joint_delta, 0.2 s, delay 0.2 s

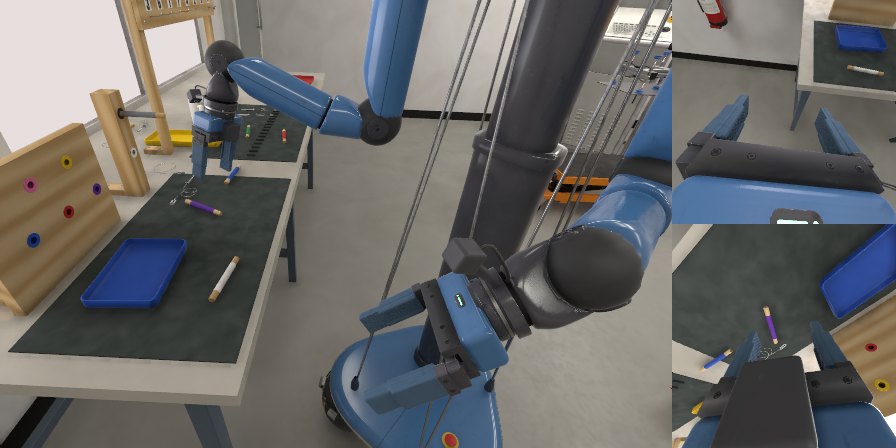R joints 52 -4 118 8 -101 -156, 329 -490 143, 24 -10 -96, 94 28 21, 73. L joints -5 -17 116 38 -58 124, 460 67 158, 59 -57 -57, -75 -66 -11, 94. Torso joints 815. Base. Camera 663 177 489, -62 -54 -57, -68 73 4

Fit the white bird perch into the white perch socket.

R428487486466505721477 B500500500
